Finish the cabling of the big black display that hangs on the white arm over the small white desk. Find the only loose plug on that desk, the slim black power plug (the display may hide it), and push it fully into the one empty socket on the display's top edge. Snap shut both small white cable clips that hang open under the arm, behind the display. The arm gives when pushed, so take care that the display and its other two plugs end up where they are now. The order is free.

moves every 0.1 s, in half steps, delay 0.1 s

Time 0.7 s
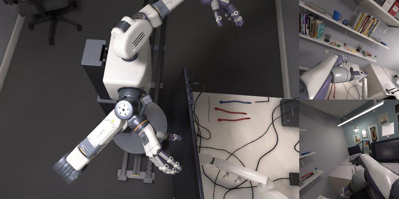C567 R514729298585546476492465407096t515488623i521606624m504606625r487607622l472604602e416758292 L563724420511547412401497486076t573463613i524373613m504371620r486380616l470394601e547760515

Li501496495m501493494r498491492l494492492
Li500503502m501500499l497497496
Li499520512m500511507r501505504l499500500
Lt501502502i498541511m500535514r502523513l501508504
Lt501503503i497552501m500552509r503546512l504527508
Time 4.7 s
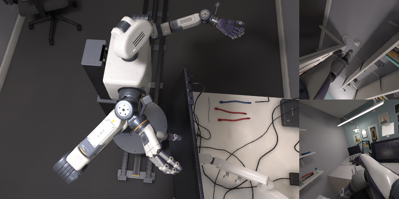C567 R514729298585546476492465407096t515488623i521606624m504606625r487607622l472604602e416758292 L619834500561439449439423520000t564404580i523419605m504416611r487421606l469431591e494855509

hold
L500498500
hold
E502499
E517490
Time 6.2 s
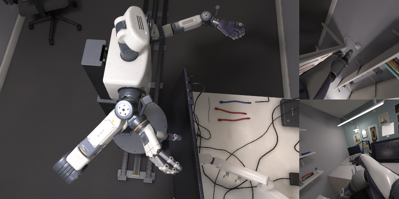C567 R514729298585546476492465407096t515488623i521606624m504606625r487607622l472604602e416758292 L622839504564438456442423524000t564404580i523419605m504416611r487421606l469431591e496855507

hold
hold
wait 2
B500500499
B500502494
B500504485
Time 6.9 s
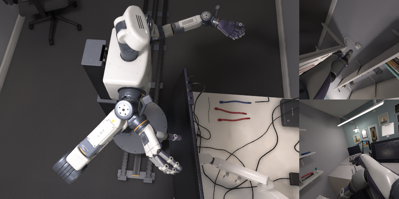C567 R514729298585546475492465407096t515488623i521606624m504606625r487607622l472604602e416758292 L622839503564438456442423524000t564404580i523419605m504416611r487421606l469431591e496855507

B500507475
B500509466
B499512458
B499514450
B499515442
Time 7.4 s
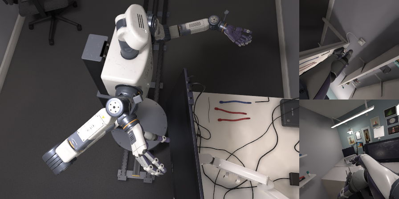C567 R501729296582546466482465408096t515488623i521606624m504606625r487607622l472604602e405758300 L631839488559438449445423531000t564404580i523419605m504416611r487421606l469431591e505855507

B498517435
B496518430
B495519426
B495519420
B494519418
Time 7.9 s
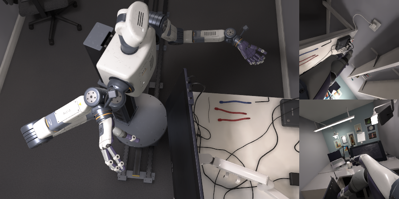C567 R470729298571546447460465415096t515488623i521606624m504606625r487607622l472604602e379758325 L644839452544437436454423543000t564404580i523419605m504416611r487421606l469431591e526856501

B492519415
B491518415
B490517413
B490515414
B490514416
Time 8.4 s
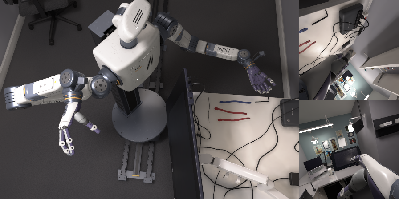C567 R431729311552546428436465432096t515488623i521606624m504606625r487607622l472604602e353758363 L644839405523437425469423555000t564404580i523419605m504416611r487421606l469431591e546856487

B490512420
B490510424
B491508429
B492506434
B493505441
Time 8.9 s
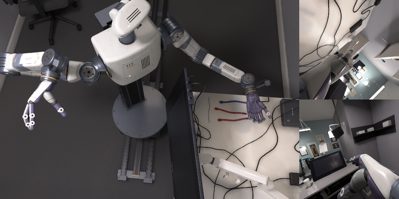C567 R395729333528546416418465454096t515488623i521606624m504606625r487607622l472604602e336758410 L626839359500437422487423562000t564404580i523419605m504416611r487421606l469431591e558856465

B494504448
B495503456
B496502465
B497502474
B498501483
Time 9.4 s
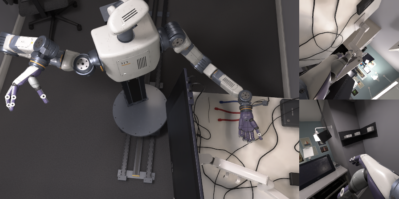C567 R380729345516546413413465466096t515488623i521606624m504606625r487607622l472604602e332758429 L612839339489437423496423563000t564404580i523419605m504416611r487421606l469431591e560856454

B499500492
hold
hold
hold
hold
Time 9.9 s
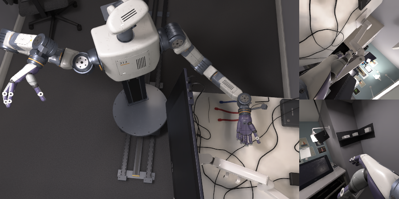C567 R378729347514546412412465468096t515488623i521606624m504606625r487607622l472604602e332758434 L610839336487438423497423563000t564404580i523419605m504416611r487421606l469431591e560855451

hold
R500502500 L500502500
R500514500e500514500 L500512500e500512500
R500530500e500530500 L500530500e500530500
R500546500e500546500 L500548500e498546499
R500556500e498554499 L500558500e497550498
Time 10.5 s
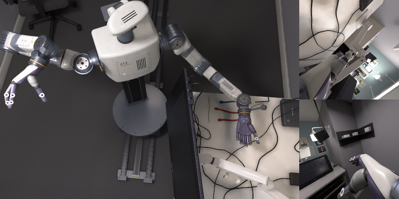C567 R378733347514546412412465468096t515488623i521606624m504606625r487607622l472604602e332761434 L610843336487438423497423563000t564404580i523419605m504416611r487421606l469431591e560858451

R500558500e498556499 L500558500e497550498
R500550500e498550499 L500550500e498548499
R500546500e500546500 L500546500e500546500
R500544500e500544500 L500542500e500544500
R500540500e502540501 L500538500e502542501
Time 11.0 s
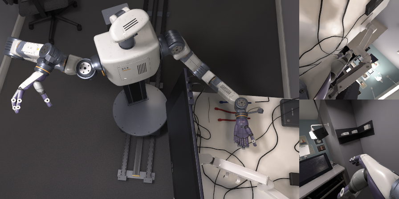C567 R378746347514546412412465468096t515488623i521606624m504606625r487607622l472604602e331773434 L610856336487438423497423563000t564404580i523419605m504416611r487421606l469431591e560870451

R500526500e504530501 L500526500e505538504
hold
L500502500
hold
hold
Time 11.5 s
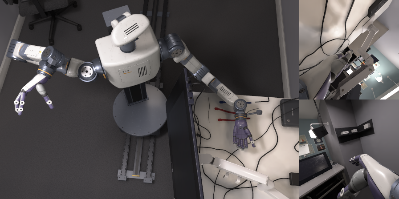C567 R378750347514546412412465468096t515488623i521606624m504606625r487607622l472604602e332779434 L610860336487438423497423563000t564404580i523419605m504416611r487421606l469431591e561877452

hold
L485500465
L471498431
L459496406
L461496408
L461496408500498500500
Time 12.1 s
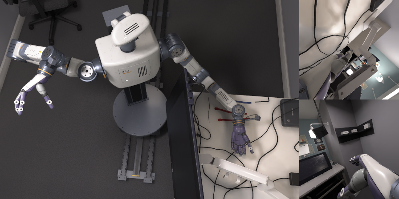C567 R378750348513546412412465468096t515488623i521606624m504606625r487607622l472604602e332779434 L605860325487437423497423563000t564404580i523419605m504416611r487421606l469431591e560877444

L461496410
L461496410
L463498415
L467500420
L469500427
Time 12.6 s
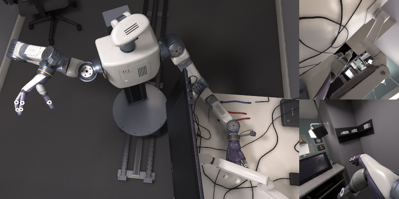C567 R378750347513546412412465468096t515488623i521606624m504606625r487607622l472604602e332779434 L596858303487437423497423564000t564404580i523419605m504416611r487421606l469431591e557875426

L469500430
L469500432
L472498439
L479490450
L483478466
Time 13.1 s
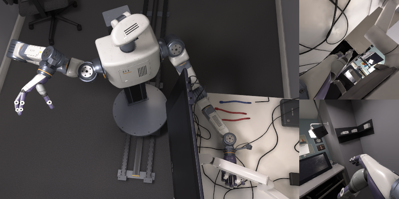C567 R378750347513546412412465468096t515488623i521606624m504606625r487607622l472604602e332779434 L588858286487437423497423564000t564404580i523419605m504416611r487421606l469431591e552870411

L489468481
L497462498
L503464510
L507474521
L510490529
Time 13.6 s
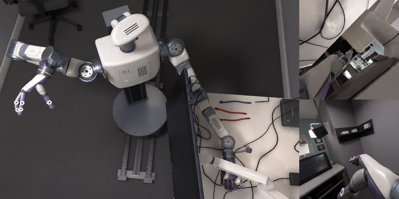C567 R378750347514546412412465468096t515488623i521606624m504606625r487607622l472604602e332779434 L586850282487437423497423563000t564404580i523419605m504416611r487421606l469431591e555868410

L515508535
L517518536
L519520538
L520514539
L519508541
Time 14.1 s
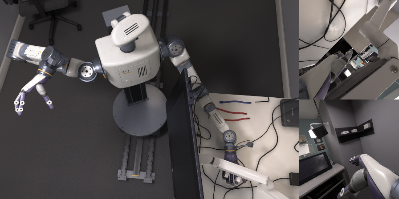C567 R378750347514546412412465468096t515488623i521606624m504606625r487607622l472604602e332779434 L589852290488437423497423563000t564404580i523419605m504416611r487421606l468431591e556871416

L519500541i500501500
L515494535e518504535
L512490530l500501500
L506486518
L501486508
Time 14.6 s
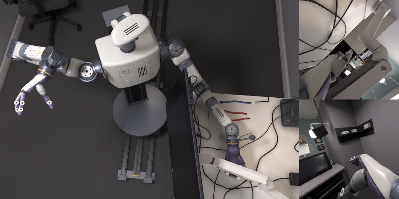C567 R378750347514546412412465468096t515488623i521606624m504606625r487607622l472604602e332779434 L594852299488437423497423563000t564404580i523419605m504416611r487421606l468431591e559873424

L499486502
L497488500
Ll499501499
L502498501
L505510507l500499500
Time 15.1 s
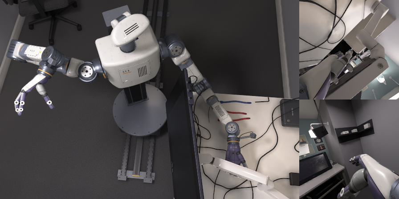C567 R378750347514546412412465468096t515488623i521606624m504606625r487607622l472604602e332779434 L594850300488438423497423563000t564404580i523419605m504416611r487421606l468432591e561872426

L510524516
L517534536
L526534557
L538524584506500499500
L544514602512500497500
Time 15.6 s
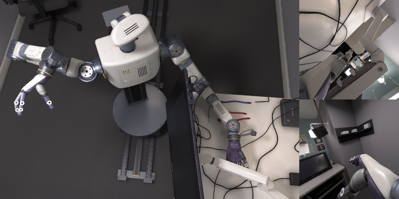C567 R378750347514546412412465468096t515488623i521606624m504606625r487607622l472604602e332779434 L597855306488437423497423563000t564404580i523420605m504416611r487421606l468431591e559875430

L550506611521500496500
L548502613525500497500
L548498613531500496500
L543496603532500498500
L527494565522502497500
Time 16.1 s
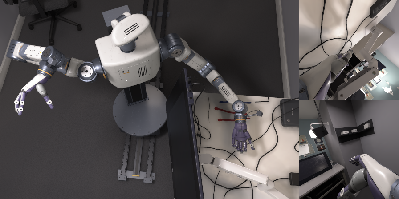C567 R378750347514546412412465468096t515488623i521606624m504606625r487607622l472604602e332779434 L608858332487453413495413548000t564404580i523420605m504416611r487421606l468431591e571870457

L512498527
hold
hold
hold
Lt502502501i499499502m500501500
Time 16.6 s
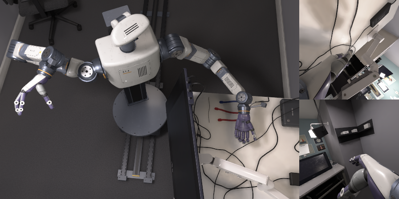C567 R378750347514546412412465468096t515488623i521606624m504606625r487607622l472604602e332779434 L612858340485462409494408539000t564404580i523420605m504416611r487421606l468431591e575864465

Lt510520514i498494511m500509497r500505499l500501500
Lt506553533i495484519m500524488r501520491l501507497
Lt479581542i494481516m501536472r502533475l506522487
Lt444588530i494485508m502529471r503531465l509527477
Lt450557515r502519471l512520474
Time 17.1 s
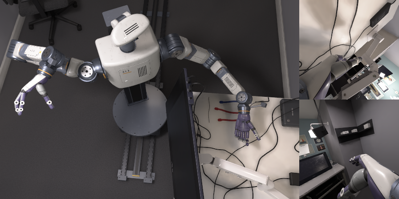C567 R378750347514546412412465468096t515488623i521606624m504606625r487607622l472604602e332779434 L612857340486461409494408540027t564465618i518401624m505446593r488448590l467448584e575864465

Lt465532500i499496500m501504491l508508482
Lt488513497i500498499m500502494r501502494l502503490
Lt493507498m500502495l501500496
Ll501500498
Lm500501499
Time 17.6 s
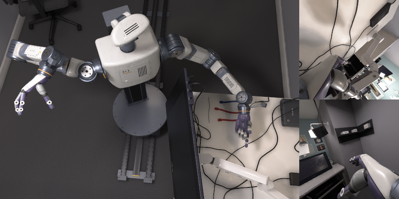C567 R378750347514546412412465468096t515488623i521606624m504606625r487607622l472604602e332779434 L612857340485461409494408540070t517512623i516398625m506455575r490460567l478461560e575864465

L496498502502504488500t499489501i499511500
L485498506502514468500t500484500
L477498510505522453500t500485499
L473500509505528445500t500489494i500509489
L473500509504528444500t500488487i501512482
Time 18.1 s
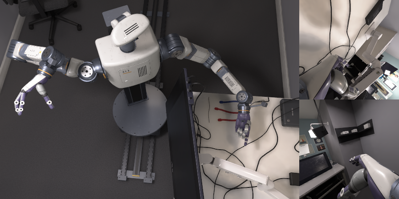C567 R378750347514546412412465468096t515488623i521606624m504606625r487607622l472604602e332779434 L609857341472466410482410539050t515498624i515410625m506456574r490460566l479461559e576863466

L471504508501528444500t500489485i501511484
L471506508499528446500t501489488i502509491
L471506508498528448500t501489494i501510498
L471508508495528448500t501491498i501512500
L470510509495528448500t501489499i501511500
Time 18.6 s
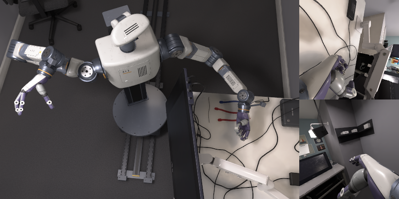C567 R378750347514546412412465468096t515488623i521606624m504606625r487607622l472604602e332779434 L601859344441488420452425546024t516481607i517427608m506456574r490460566l479461559e579861467

L470512509495530448500i501505500
L468514508497530449500i501503500
L467518507496532451500t500499500
L468518505495532452500t500501498i501507497m500500499r500500498l500500499
L469520506492534453500t500501500i499501500m500501500r500500499l500500501
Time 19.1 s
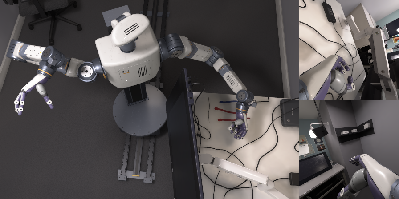C567 R378750347514546412412465468096t515488623i521606624m504606625r487607622l472604602e332779434 L592863346423515438439451563008t517470606i518437608m506456574r490460566l479461559e580860467

L469522506492534453500t500497499i500504498m500500499l500500499
L467526507493536454500t501490497i501507497m500500497r500499498l500500498
L464526507492536455500t501498501i500498501m500499500r500500501l501500500
L464528507491538457500t500501501i499496502l500500501
L464532507491540457500
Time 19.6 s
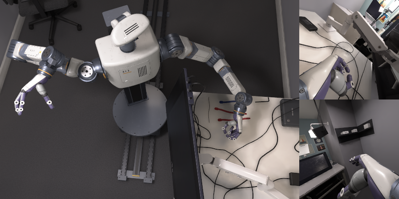C567 R378750347513546412412465468096t515488623i521606624m504606625r487607622l472604602e332779434 L584870349420544459447479582000t518464604i519444605m506457572r490459564l479461558e580859465

L467534507491540457500m500500501
L465536505490540458500
L464538507490542461500
L464540507490544461500
L462542506496554453500
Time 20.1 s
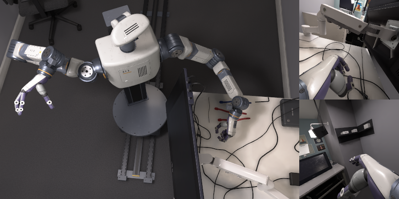C567 R378750347513546412412465468096t515488623i521606624m504606625r487607622l472604602e332779434 L576880351430568481475502597006t517468606i518438608m506456574r490460566l479461560e580860462

L458544502505570443500
L466534501509564446500
L483518502506538469500
L496506502
hold
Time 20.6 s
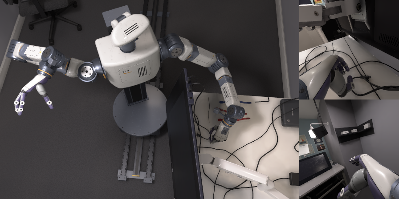C567 R378750347513546412412465468096t515488623i521606624m504606625r487607622l472604602e332779434 L569889353458590509522500598006t517468606i518438608m506456574r490460566l479461560e584856452

L500500500500500500500
hold
hold
hold
L489526501500494500500t500501500
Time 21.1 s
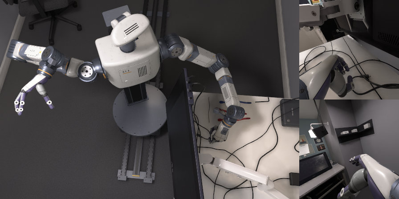C567 R378750347514546412412465468096t515488623i521606624m504606625r487607622l472604602e332779434 L569889353459591510523500597006t517468606i518438608m506456574r490460566l479461560e584856452

L480552502500488500500
L475566503500486500500
L480556502500488500500
L482544503500492500500
L483534502500494500500
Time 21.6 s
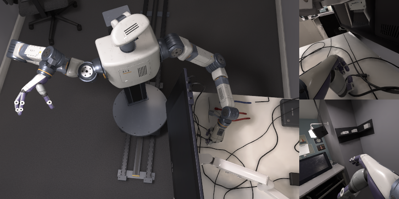C567 R378750347514546412412465468096t515488623i521606624m504606625r487607622l472604602e332779434 L565900354458591506515500599007t517469606i518438608m506456574r490460566l479461560e581860455

L486528502
L488522503
L492512501
hold
L500500500
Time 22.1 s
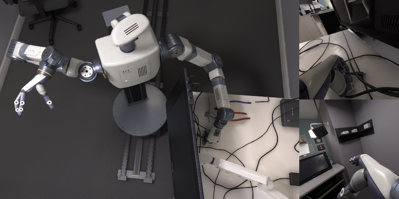C567 R378750347514546412412465468096t515488623i521606624m504606625r487607622l472604602e332779434 L561906354458591505513500599007t517469606i518438608m506456574r490460566l479461560e578863457

Lt500495500i501505500
hold
Li501505500
Li500505500
Lt500499500i500505500
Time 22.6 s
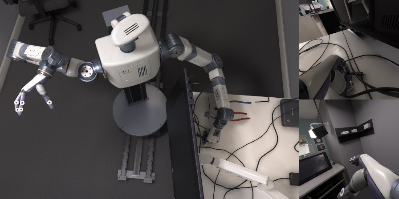C567 R378750347514546412412465468096t515488623i521606624m504606625r487607622l472604602e332779434 L561906354458591505513500599000t517465606i519442608m506456574r490460566l479461560e578863457

Lt500499500i500505499
Lt500497500i501505499
Lt500496500i501505499
Li501505499
Lt500498498i500503498
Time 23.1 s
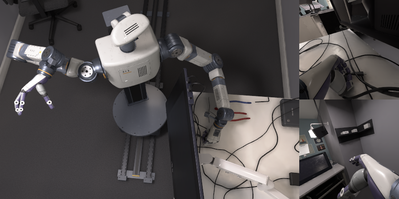C567 R378750347514546412412465468096t515488623i521606624m504606625r487607622l472604602e332779434 L561906354458591505513500599000t518464607i519447609m506456574r490460566l479461560e578863457

Lt500493496i501508495m500500498r500500498l500500498
Lt501488493i502511492m500500497r500500497l501500497
Lt501487493i503512492m500500497
Lm500500497r500500497l501499497
Lm500500497r500500497
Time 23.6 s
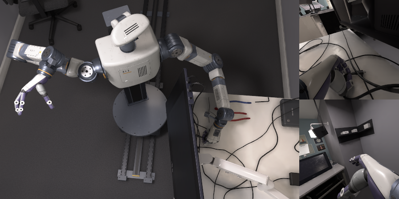C567 R378750347514546412412465468096t515488623i521606624m504606625r487607622l472604602e332779434 L561906354458591505513500599000t518463606i519447608m506456571r491460564l479461557e578863457

Lm500500497l500500498
Lm500500497r500500497l500500498
Lm500500497l500500498
L507500498m500500497r500500497l500499498
L518498494m500500497l500499498
L530498491m500500497r499499498
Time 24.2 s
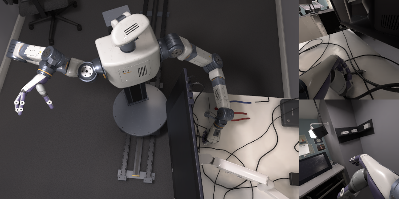C567 R378750347514546412412465468096t515488623i521606624m504606625r487607622l472604602e332779434 L562906354458591505513500599000t518463606i519448608m507456566r491460559l479460553e578863456

L538498487m500499498
L541500487l500499499
L541500487m500499499r500499499
L540500488
L537500489r500498499
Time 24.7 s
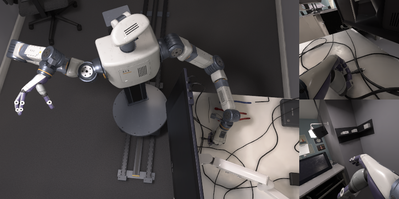C567 R378750347514546412412465468096t515488623i521606624m504606625r487607622l472604602e332779434 L570906351458590505513500599000t518463606i519448608m507455563r490459557l478458551e579862452

L530500491
L521500493
L511502496
L504502498
L503500500
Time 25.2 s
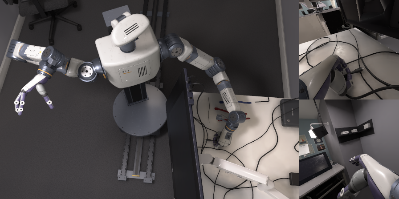C567 R378750347514546412412465468096t515488623i521606624m504606625r487607622l472604602e332779434 L577906349458591505513500599000t518463606i519448608m507455562r490457556l478458551e580861449

hold
hold
hold
hold
hold
L501496498
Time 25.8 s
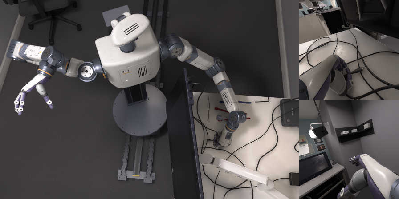C567 R378750347514546412412465468096t515488623i521606624m504606625r487607622l472604602e332779434 L577906349458591505513500599000t518463606i519448608m507455562r490457556l478458551e580861449

L507492498
L514490496
L521492493
L521500493
L518506494
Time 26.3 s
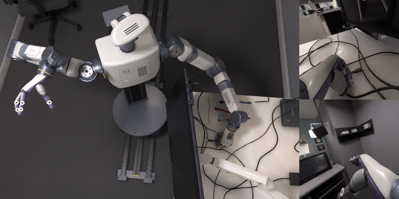C567 R378750347514546412412465468096t515488623i521606624m504606625r487607622l472604602e332779434 L580904349458591505513500599000t518463606i519448608m507455562r490457556l478458551e581860447

L511510496
L507508498
hold
L503502500
hold
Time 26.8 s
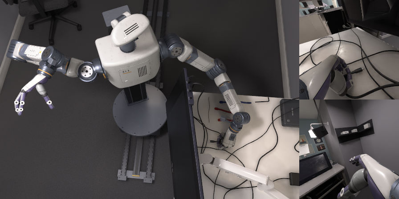C567 R378750347514546412412465468096t515488623i521606624m504606625r487607622l472604602e332779434 L582906348458591505513500599000t518463606i519448608m507455562r490457556l478458551e581860445

hold
hold
Lt501490494i502509494m500500501
Lt500497497i500501497m500502503r500501502l501501503
Lt500506501i499491499m500502509r500502507l501502507
Lt499509501i498488500m500501506r500502506l500502505
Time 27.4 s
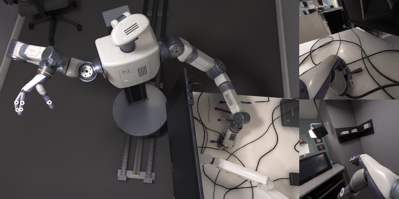C567 R378750347514546412412465468096t515488623i521606624m504606625r487607622l472604602e332779434 L583906348458591505513500599000t518463606i519447607m507455563r490458556l478458551e581860445

Lt499510502i498487501m500500504l500501503
Lt499505500i499493501m500500502r500500502l500500502
Li500498500m500500505r500500502
Li500501500r500500502
L500492500i500501500r500500502l500500501
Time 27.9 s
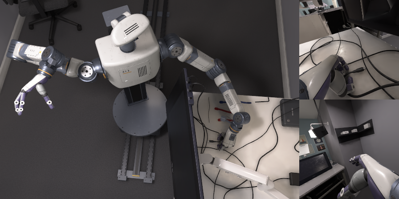C567 R378750347514546412412465468096t515488623i521606624m504606625r487607622l472604602e332779434 L583906348458591505513500599011t517472606i517434608m507457573r490459564l479460558e581860445

L500480500t500501500i500499500r500500502
L494468501i500499500
L482468503l501501501
L471474505
L467482507
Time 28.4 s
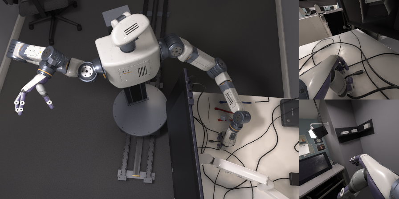C567 R378750347514546412412465468096t515488623i521606624m504606625r487607622l472604602e332779434 L581901348458591505513500599012t517472606i517434608m507457575r490460566l478461559e582859447

L473490504
L485496503
L494498501
L497500500
hold
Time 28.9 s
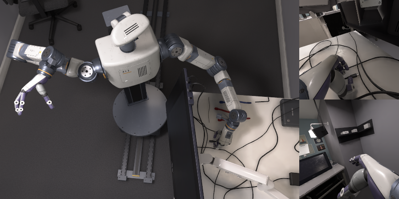C567 R378750347514546412412465468096t515488623i521606624m504606625r487607622l472604602e332779434 L576898349458591505513500599012t517472606i517434608m507457575r490460566l479461560e582859449

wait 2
L494516501500504500500
L488532503500506500500
L486538502500506500500
L492530501
L497522500
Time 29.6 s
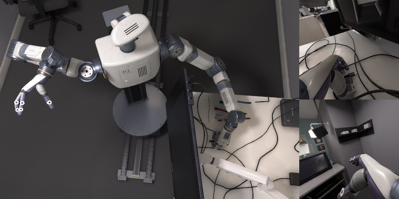C567 R378750347514546412412465468096t515488623i521606624m504606625r487607622l472604602e332779434 L574903349458591507516500599012t517472606i517434608m507457575r490460566l479461560e581861449

L500518500
L500512500
hold
Li500501500
Lt500495500i500505500
